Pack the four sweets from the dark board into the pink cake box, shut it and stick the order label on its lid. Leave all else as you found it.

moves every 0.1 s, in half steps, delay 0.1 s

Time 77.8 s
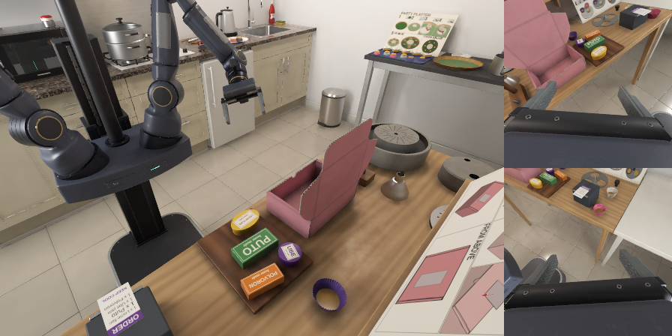C536 R328581340570568479477493403110e321512416 L495599453517552416403526497110e434510510

hold
B502502500
B508507501
R503498500 L501500502 B516515501
L506502500 B525522501
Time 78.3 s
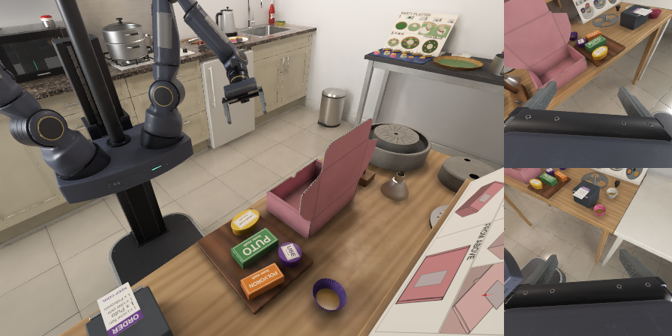C536 R332581339570568479477493403110e325512415 L499599453517552416404526496110e438510510

R508498501 B532528502
B539534503
B543539503
B546542503
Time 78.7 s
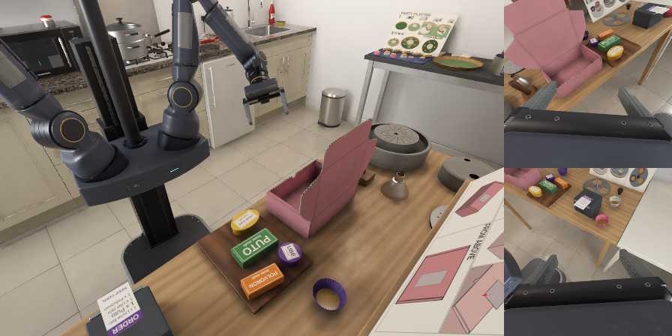C536 R354581335570568479478493403110e346512411 L520599450518552417404526496110e459510506

B550545503
B551546503
B550545503
B548542503
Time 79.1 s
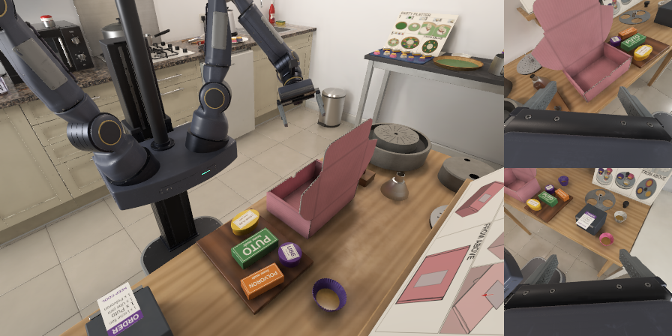C536 R381581330570568480479493402110e368512407 L546600447518552417404526495110e480510503

R494500502 B546541503
B542538503
B535532502
B529526502
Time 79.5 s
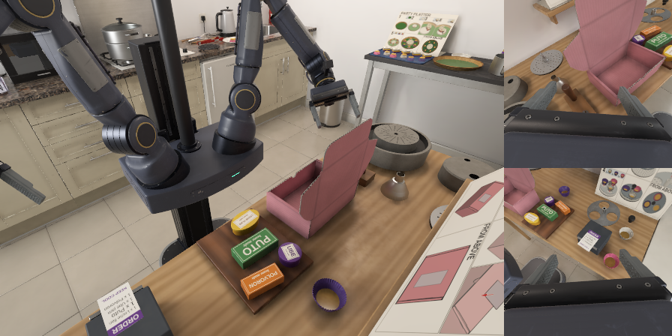C536 R407581326570568481480493402110e394512403 L571600444519552417404526494110e505510500

B521518502
B513511501
hold
hold
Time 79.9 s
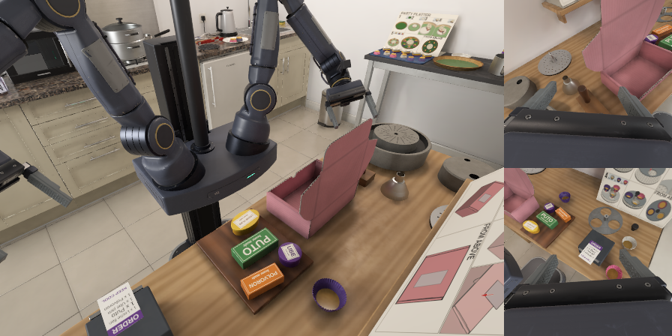C536 R418581324570568481480493402110e407512401 L581600443519552417404526494110e517510498

R500502503500498500460
R525512509501494504460
R552524517501486507460
R580538531502478512460
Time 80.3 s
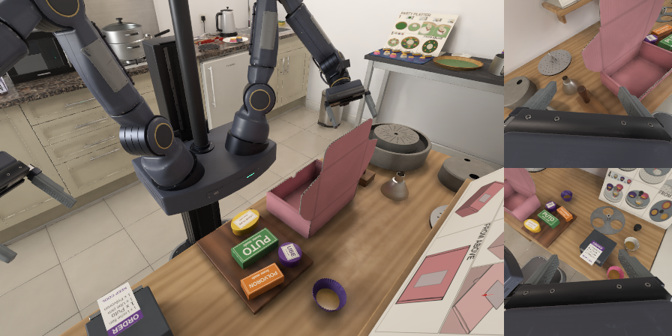C536 R421583325570570483483493402099e408511401 L581599443519552417404526494110e518510498

R602550539503470513500
R608554542502468516500
R610556543502468516500
R609552544501468514500
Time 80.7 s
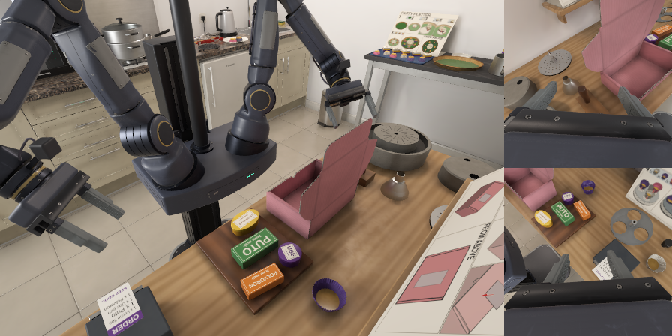C536 R443594333564577500506495400067e407511402 L581599443519552417404526494110e518510498

R607552545501468514500
R610554548498470514500
R607554548498470514500
R606556546498470514500
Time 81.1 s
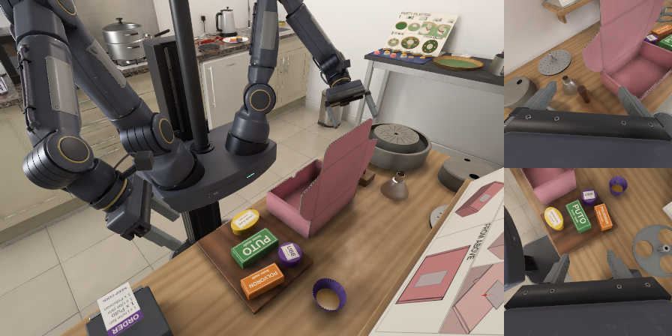C536 R466606343554583514529497404067e406513395 L581599443519552417404526494110e518510498

R603560546496468514500
R594564545496470514500
R590568546496472514500
R571560535496478511500
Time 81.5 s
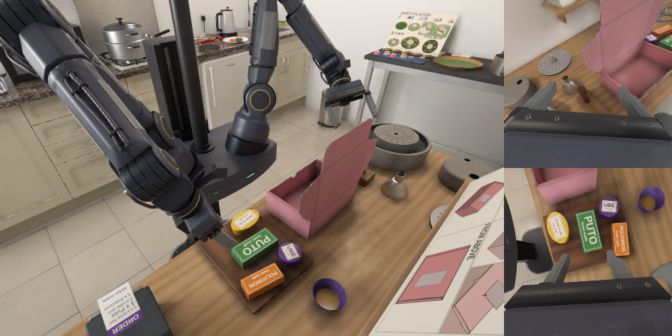C536 R488620352540589523551499414067e412518377 L581599443519552417404526494110e518510498

R547548524495484507500
R520524512497492502500
hold
hold
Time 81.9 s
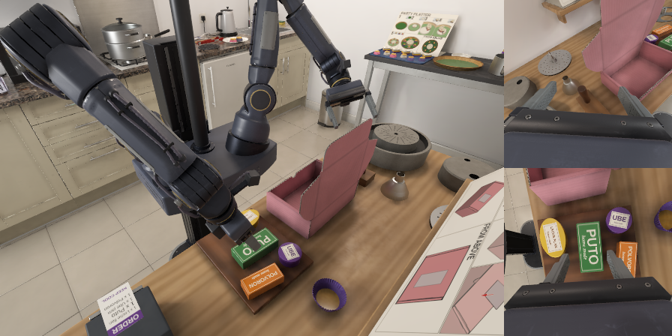C536 R497628357533591525560500420067e423523366 L581599443519552417404526494110e518510498

hold
R497500500
hold
R501508502e501508489
R508520507500498500500
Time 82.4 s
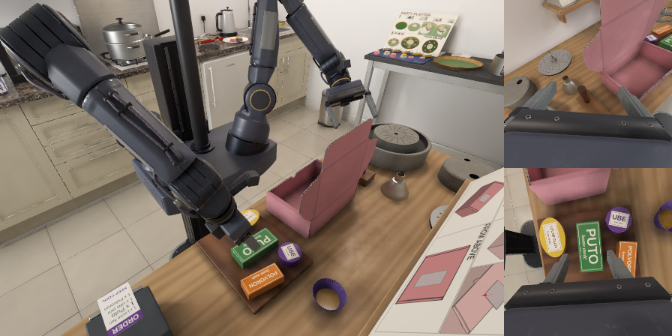C536 R497628356533591524559500419067e423523366 L581599443519552417404526494110e518510498

R515536509
R516548510
R513548510
R510540510
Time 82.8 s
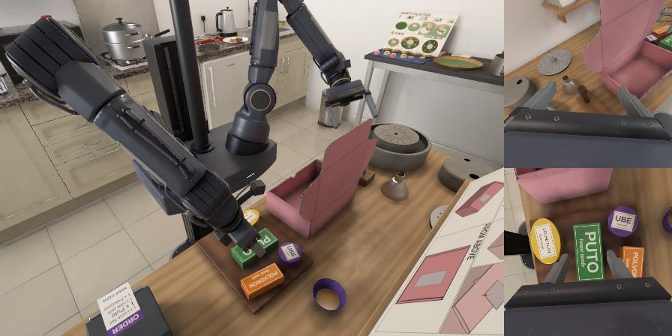C536 R500637358533591525560500420067e427527361 L581599443519552417404526494110e518510498

R506524508
R501510504
hold
hold
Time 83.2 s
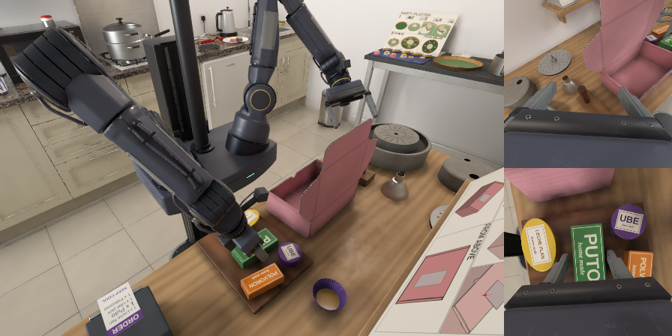C536 R501642359533591525560500420067e431530358 L581599443519552417404526494110e518510498

hold
hold
hold
R498496501
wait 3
R498500501500500500474
hold
hold
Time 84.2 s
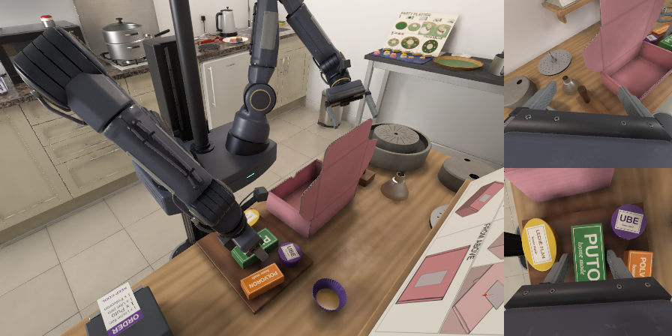C536 R501641359533591525560500420067e431530358 L581599443519552417404526494110e518510498

hold
hold
hold
hold
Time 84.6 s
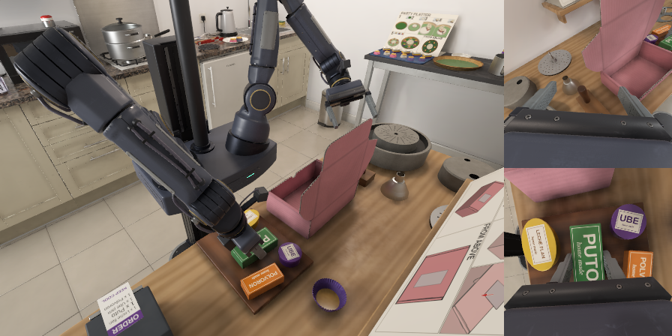C536 R501641359533591525560500420051e431530358 L581599443519552417404526494110e518510498

hold
R498488501
R498470501
R495450497
R488436492
R484438490
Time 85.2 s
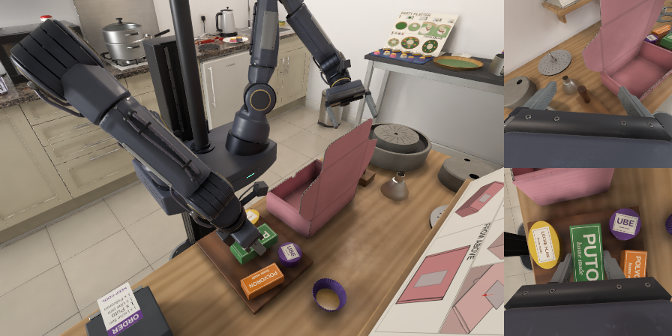C536 R501634358533591525560500420051e427525363 L581599443519552417404526494110e518510498

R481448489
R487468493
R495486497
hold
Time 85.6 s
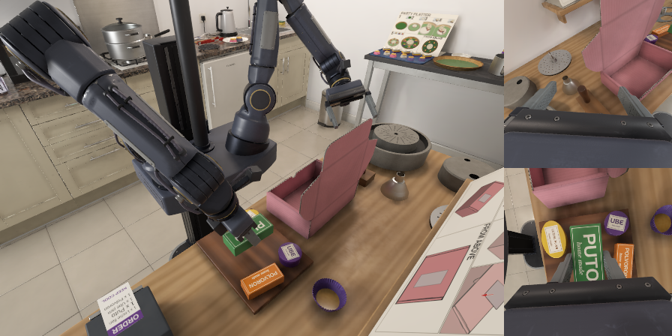C536 R498625356533591525560500420051e423523367 L581599443519552417404526494110e518510498

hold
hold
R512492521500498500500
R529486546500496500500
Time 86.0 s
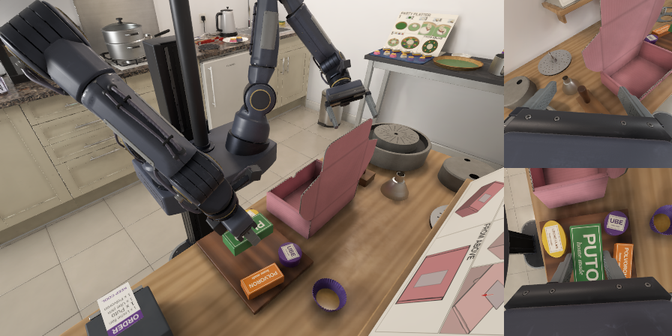C536 R498625356533591525560500420051e423522368 L581599443519552417404526494110e518510498

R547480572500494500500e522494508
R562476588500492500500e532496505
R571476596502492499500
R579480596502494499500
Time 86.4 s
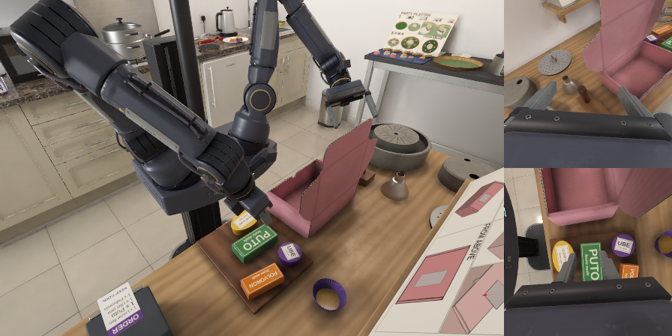C536 R510621372531591526564500423041e430521369 L581599443519552417404526494110e518510498

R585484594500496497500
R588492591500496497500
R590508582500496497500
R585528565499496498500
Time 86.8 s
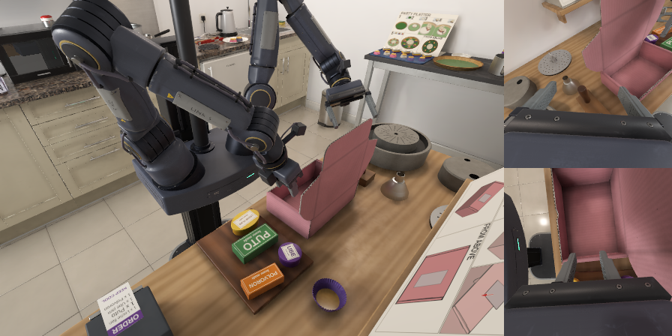C536 R526618389531591528566500425041e443521371 L581599443519552417404526494110e518510498

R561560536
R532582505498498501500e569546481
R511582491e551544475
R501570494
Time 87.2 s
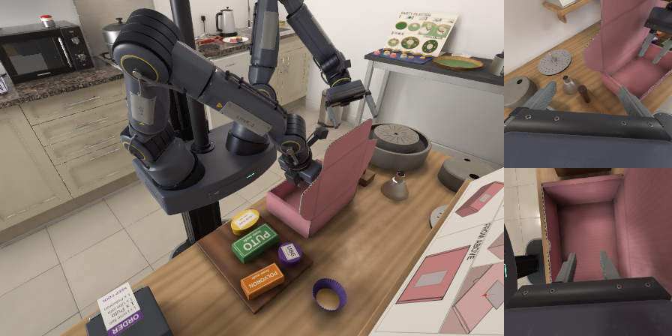C536 R540630398530591528568500427041e461528371 L581600443519552417404526494110e518510498

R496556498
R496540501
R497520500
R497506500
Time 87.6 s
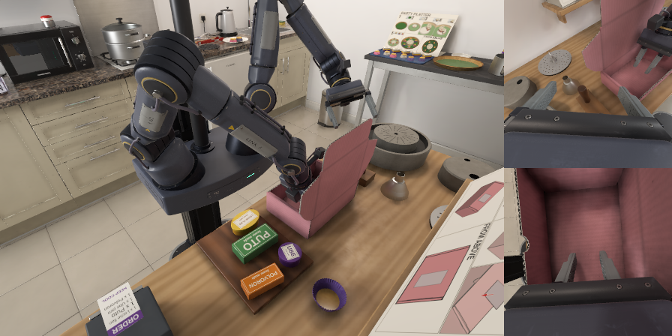C536 R540643397530591528568500427041e468534368 L581600443519552417404526494110e518510498

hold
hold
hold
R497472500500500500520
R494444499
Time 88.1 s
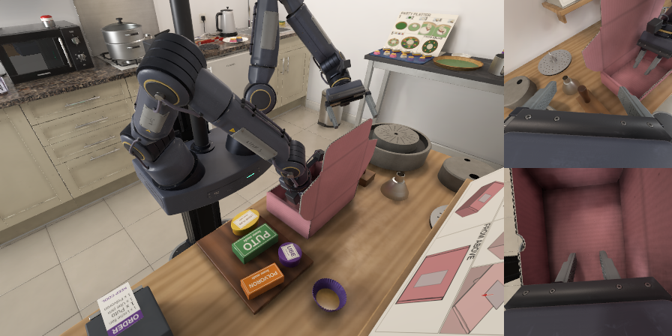C536 R540644397530591528568500427041e469535368 L581599443519552417404526494110e518510498

R474418493499502498500
R448414483499504498500
R425424463497506500500
R408444445
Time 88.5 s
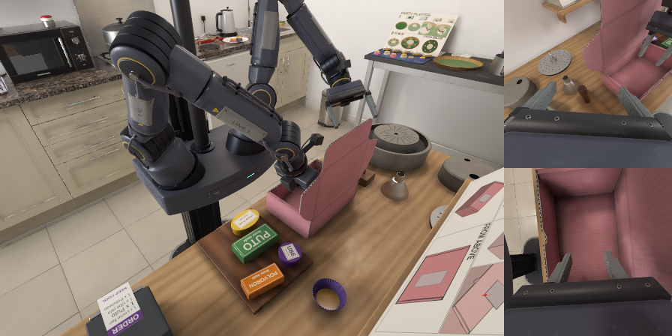C536 R535629395531591526567499426061e456526371 L581600443519552417404526494110e518510498

R404468431497504502500e396478498
R403484419497506505500
R406498414
R411506410499504506500
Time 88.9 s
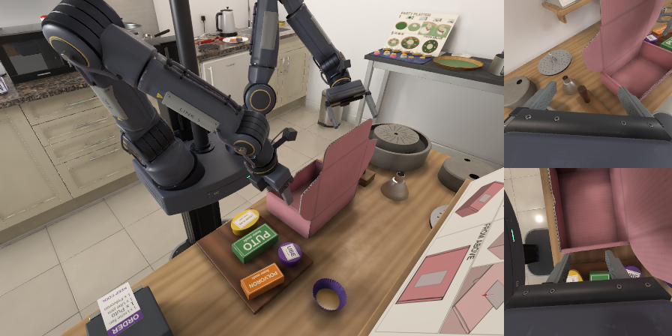C536 R516620381531592523564498423061e434520372 L581599443519552417404526494110e518510498

R416516411499504506500
R423522413
R446530435500502503500
R470534462501504502500
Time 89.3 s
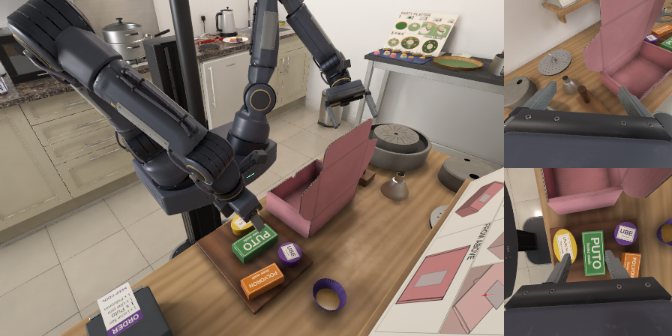C536 R498623362529593522562499422061e423520371 L581599443519552417404526494110e518510498

R488524484
R495508497
hold
hold
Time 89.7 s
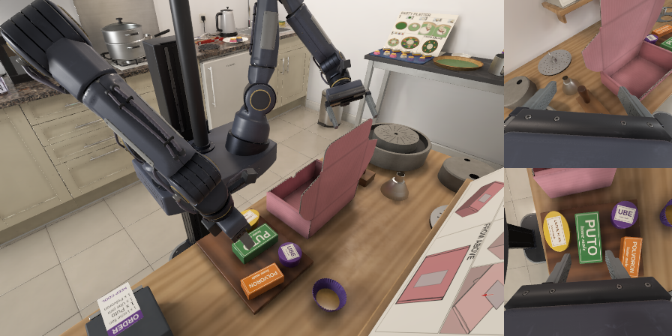C536 R494628357529593522561500421061e423522368 L581599443519552417404526494110e518510498

R507512505
R512530508500498500500
R514546512
R514550512e527526466
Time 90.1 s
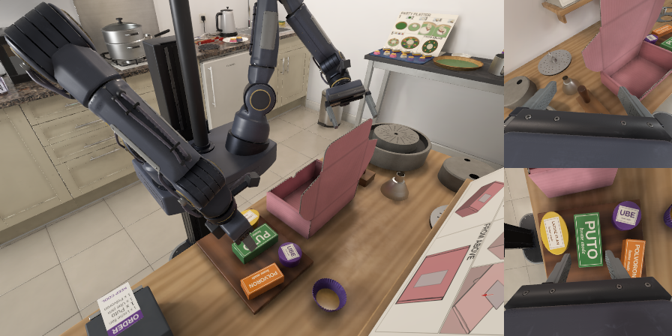C536 R496632358528593522561500421061e425523366 L581599443519552417404526494110e518510498

R512544511
R506532508
R502518506
hold
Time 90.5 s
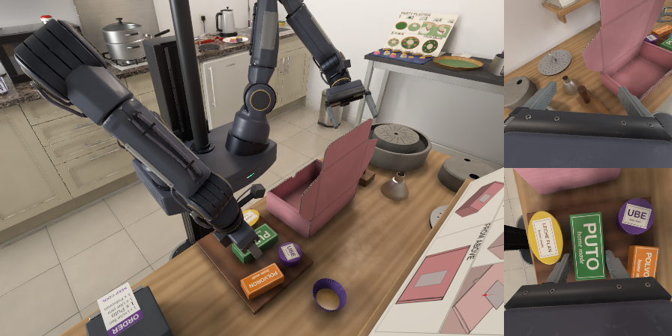C536 R498641360528593523562500421061e430528360 L581599443519552417404526494110e518510498

hold
hold
R498498501500500500480
hold
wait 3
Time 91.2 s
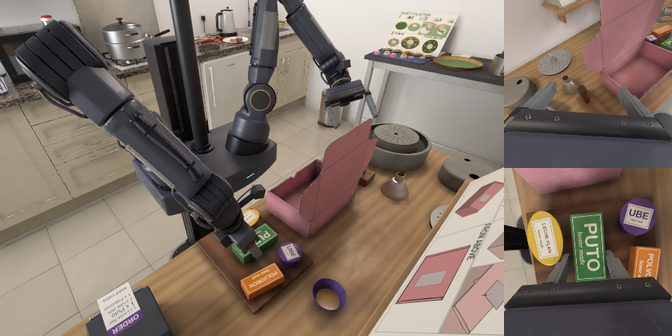C536 R498641360528593523562500421052e431528360 L581599443519552417404526494110e518510498

hold
R498488501
R497472500
R495452497
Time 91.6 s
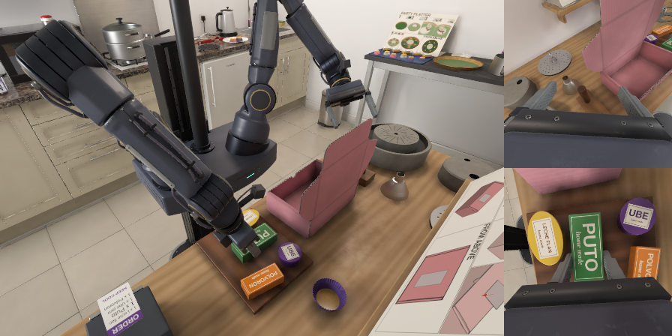C536 R498641360528593523562500421051e430528360 L581599443519552417404526494110e518510498

R489436493
R485436491
R484448490
R489468493
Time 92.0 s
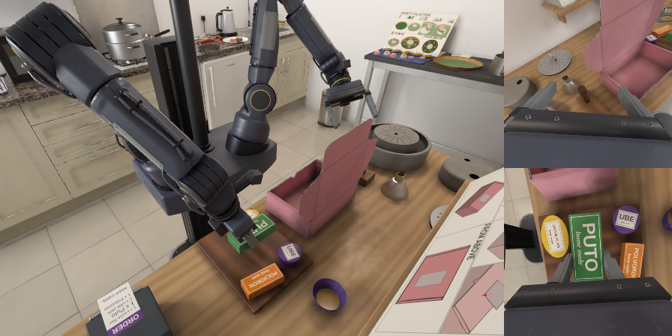C536 R496629358528593522562500421051e425523367 L581599443519552417404526494110e518510498

R493484498
hold
hold
R500500503
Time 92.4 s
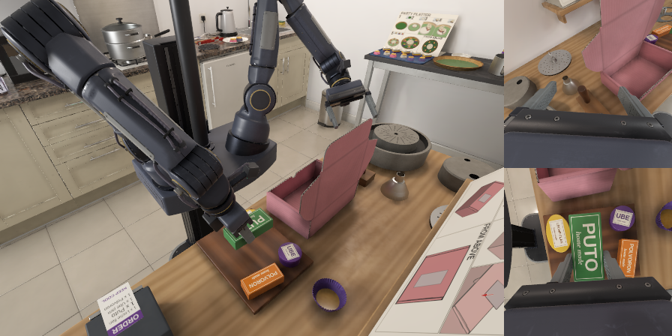C536 R495625357528593523562500421051e422521370 L581599443519552417404526494110e518510498

R506496513
R516490533500496500500
R535480557500494497500
R552474579500492497500
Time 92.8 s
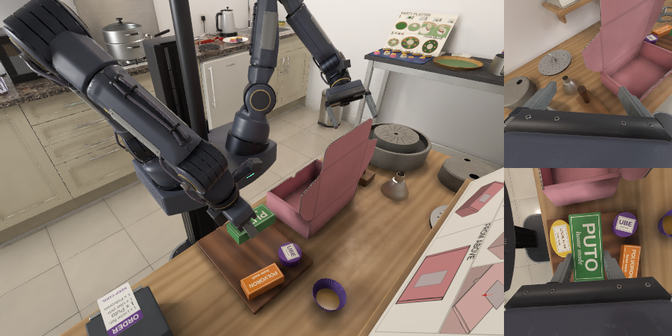C536 R497624362528593523563500422051e423521370 L581599443519552417404526494110e518510498

R565474589500490497500
R574476590500490497500e546500500
R582480588e559504497
R590488584500496497500
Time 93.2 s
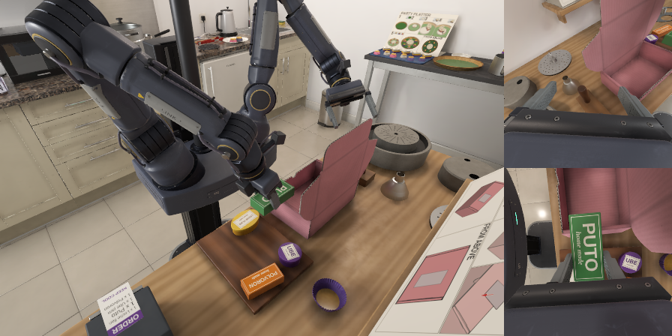C536 R512619380528593525568499427051e430519372 L581599443519552417404526494110e518510498

R593504575
R595522562500500500500
R578548537
R547576508498502501500
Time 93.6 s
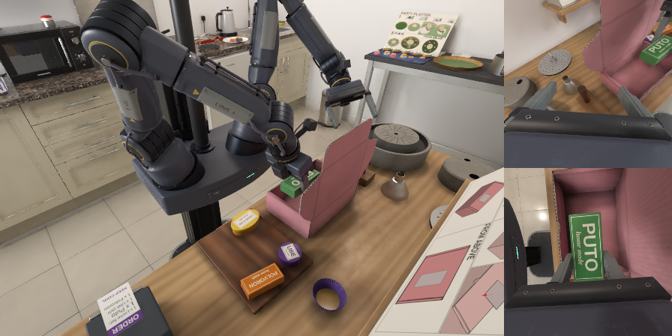C536 R533621395527593525569500427051e449522372 L581599443519552417404526494110e518510498

R518584491498502501500
R503576490
R498560494e531532481
R496546498
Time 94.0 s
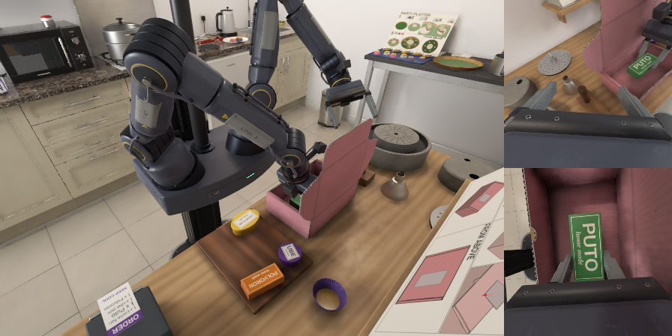C536 R537638394526593524568500427051e464530370 L581599443519552417404526494110e518510498

R497528500
R497510500
hold
hold
